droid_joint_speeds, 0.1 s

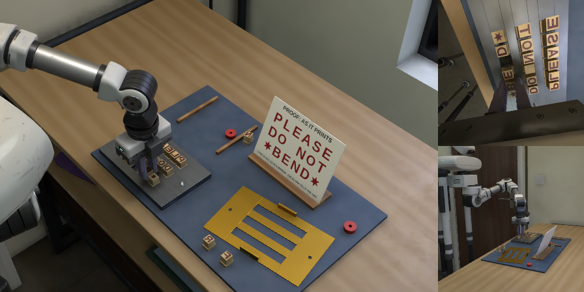R joints -68 106 99 135 85 73 -143, 582 14 46, 0 0 -100, 98 -20 1, 16. Torso joints 599. Base. Camera -46 -636 1036, 56 41 -72, 59 -81 0

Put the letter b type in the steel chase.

[0.03, -0.04, 0.09, -0.01, 0.09, -0.03, -0.02, 1.00, 0.000, 0.000, 0.000, 0.00]
